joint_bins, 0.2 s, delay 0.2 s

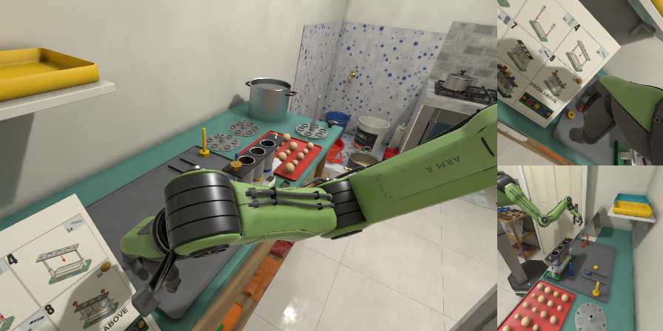R joints 22 35 99 -108 53, 497 -447 164, -11 -2 -99, 41 -91 -3, 36, tips 14 21 124, 23 73 125, 6 72 125, -10 40 66. Torso joints 766. Base. Camera 543 -180 545, -51 -67 -55, -82 56 7

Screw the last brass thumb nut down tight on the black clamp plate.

122 129 107 153 134 97 128 128 128 128 128 128 128 128 128 128 128 128 128 128 128 128
